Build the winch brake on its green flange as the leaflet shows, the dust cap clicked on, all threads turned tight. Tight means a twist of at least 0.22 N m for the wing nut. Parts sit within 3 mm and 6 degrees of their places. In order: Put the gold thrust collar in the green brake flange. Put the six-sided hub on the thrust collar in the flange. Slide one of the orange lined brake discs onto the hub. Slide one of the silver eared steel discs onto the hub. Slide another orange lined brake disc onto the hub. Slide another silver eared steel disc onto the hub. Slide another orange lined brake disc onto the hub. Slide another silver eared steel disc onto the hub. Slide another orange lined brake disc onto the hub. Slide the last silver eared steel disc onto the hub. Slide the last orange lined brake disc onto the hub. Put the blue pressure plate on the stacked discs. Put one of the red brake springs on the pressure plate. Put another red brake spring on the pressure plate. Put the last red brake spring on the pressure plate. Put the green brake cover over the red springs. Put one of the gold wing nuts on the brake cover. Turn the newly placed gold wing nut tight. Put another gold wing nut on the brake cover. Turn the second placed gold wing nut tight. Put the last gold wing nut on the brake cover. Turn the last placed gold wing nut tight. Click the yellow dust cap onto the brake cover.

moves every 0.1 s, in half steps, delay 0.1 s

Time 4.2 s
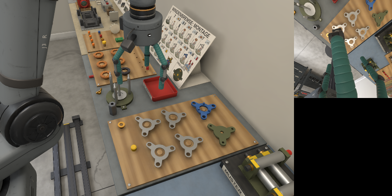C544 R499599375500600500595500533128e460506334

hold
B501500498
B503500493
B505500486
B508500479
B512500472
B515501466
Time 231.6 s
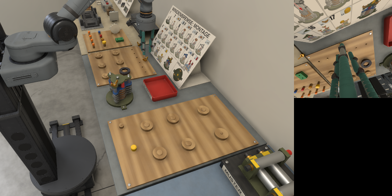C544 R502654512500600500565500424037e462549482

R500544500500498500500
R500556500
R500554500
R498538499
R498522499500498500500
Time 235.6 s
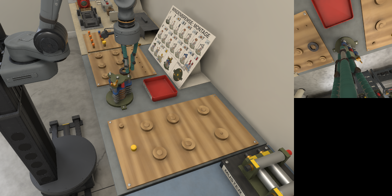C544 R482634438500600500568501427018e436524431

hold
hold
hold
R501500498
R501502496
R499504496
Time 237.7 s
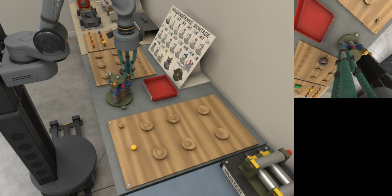C544 R482639436500600500502500400020e439524431

hold
R500496500
R499476502
R501458498500500500473
R496468478
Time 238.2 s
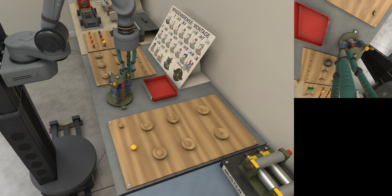C544 R482637436500600500491500400027e438524431

R495492461
R497504468
R500504487
R500514500
R496522505
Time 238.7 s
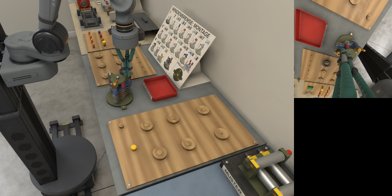C544 R482633430500600501491501400002e435523428

R480518517
R469506534
R482500551
R510500557
R541502536
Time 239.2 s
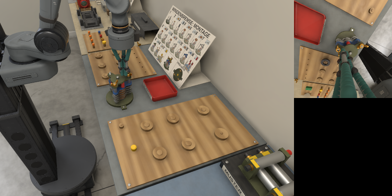C544 R477637436501600500491500400002e434523431

R560500508
R553500472501498498500
R523500446
R485500445
R457500457
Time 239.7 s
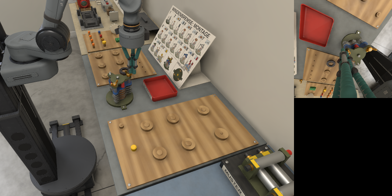C544 R487637436500600500491500400002e442525432

R445500494
R451500529
R475502553
R510500557
R541500536
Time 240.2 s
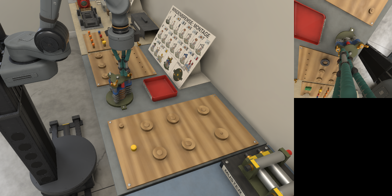C544 R477637436501600500491500400002e434523431

R560500508
R553500472
R527500448
R487500446
R457500457499498497500
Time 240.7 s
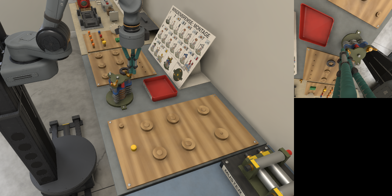C544 R487637437499600501491501400002e442525432

R444500493
R450500526
R475502553
R509502559
R541502538
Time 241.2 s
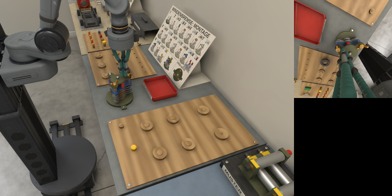C544 R477637436501600500492500400002e434522432

R561500506
R551500472
R527500448
R490500445
R456500459
